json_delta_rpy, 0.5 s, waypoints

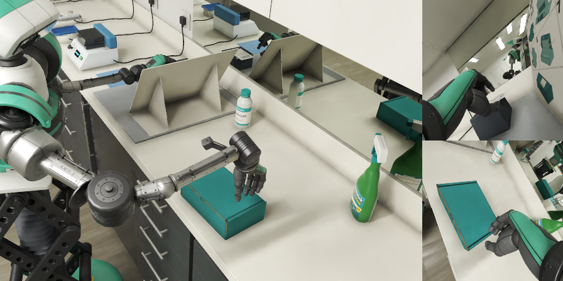R 576 -265 149, -10 -14 -99, 57 80 -17, 22, tips 15 28 125, 21 66 126, 4 65 125, -13 66 121, -28 69 109. L 533 602 108, 79 30 -53, -50 -18 -85, 15, tips 15 -26 124, 15 -68 125, 6 -43 74, -10 -40 66, -21 -39 59. Base. Camera 251 -1107 956, 22 79 -58, 97 -23 5

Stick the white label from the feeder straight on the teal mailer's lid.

{"right": {"position": {"x": 0.4, "y": -0.1, "z": -0.2}, "thumb": {"thumb_x": 0.1, "thumb_y": -0.3, "thumb_z": 0.1}, "index": {"index_x": 0.0, "index_y": 0.2, "index_z": 0.0}, "middle": {"middle_x": 0.0, "middle_y": 0.2, "middle_z": 0.1}, "ring": {"ring_x": 0.0, "ring_y": -0.1, "ring_z": 0.0}, "little": {"little_x": 0.0, "little_y": -0.2, "little_z": 0.0}}, "left": {"position": {"x": 45.9, "y": 16.3, "z": -19.3}, "rotation": {"roll": 2.2, "pitch": -6.1, "yaw": -0.1}, "grip": 0.14, "thumb": {"thumb_x": 0.0, "thumb_y": -2.2, "thumb_z": 0.0}, "index": {"index_x": -0.2, "index_y": 2.7, "index_z": 0.0}, "middle": {"middle_x": -0.1, "middle_y": -0.1, "middle_z": 0.7}, "ring": {"ring_x": -0.1, "ring_y": 0.1, "ring_z": 0.5}, "little": {"little_x": 0.3, "little_y": 0.0, "little_z": 0.1}}}
